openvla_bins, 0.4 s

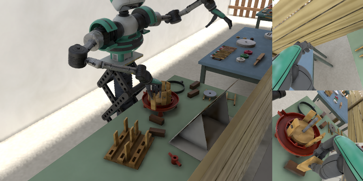R 97 25 1372, 11 86 50, 61 -45 65, 5, tips 15 36 124, 24 56 125, 6 57 125, -10 42 56, -22 42 51. L 574 -435 1655, 3 85 52, -95 -14 28, 96, tips 15 32 111, 21 -125 111, 4 -125 113, -12 -126 108, -30 -122 88. Base. Camera 1695, -3 -86 -52

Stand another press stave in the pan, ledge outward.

143 112 174 124 82 97 0 128 128 128 128 128 128 128 128 128 128 128 128 128 128 128 128 128 128 128 128 128 255 128 128 128 128 128 128 128 128 128 128 128 128 128 128 128 128 128 128
